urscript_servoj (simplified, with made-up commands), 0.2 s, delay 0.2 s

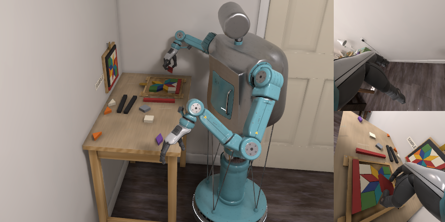R joints -42 34 78 98 91 -89 -59, 150 -608 114, -1 2 -100, 97 26 0, 18, tips 17 23 107, 18 68 108, 6 44 63. L joints 37 26 -23 119 13 -107 44, 507 242 149, 0 0 -100, -95 -31 0, 96, tips 15 12 123, 21 -106 124, 4 -106 125. Torso joints 306. Base. Camera 966 1262 1052, -33 -78 -53, -92 39 0
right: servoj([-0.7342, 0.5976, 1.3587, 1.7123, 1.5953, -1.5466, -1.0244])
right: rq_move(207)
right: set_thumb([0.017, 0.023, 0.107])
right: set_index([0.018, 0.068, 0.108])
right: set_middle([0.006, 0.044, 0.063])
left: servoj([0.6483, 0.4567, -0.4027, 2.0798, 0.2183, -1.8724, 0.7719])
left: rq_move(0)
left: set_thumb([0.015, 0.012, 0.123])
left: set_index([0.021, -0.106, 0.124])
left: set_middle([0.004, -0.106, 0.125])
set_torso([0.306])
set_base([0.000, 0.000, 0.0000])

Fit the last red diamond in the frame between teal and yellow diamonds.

right: servoj([-0.7248, 0.6042, 1.3404, 1.6984, 1.5859, -1.5370, -1.0290])
right: rq_move(248)
right: set_thumb([0.018, 0.034, 0.103])
right: set_index([0.019, 0.057, 0.103])
right: set_middle([0.007, 0.044, 0.063])
left: servoj([0.6485, 0.4563, -0.4035, 2.0787, 0.2176, -1.8723, 0.7719])
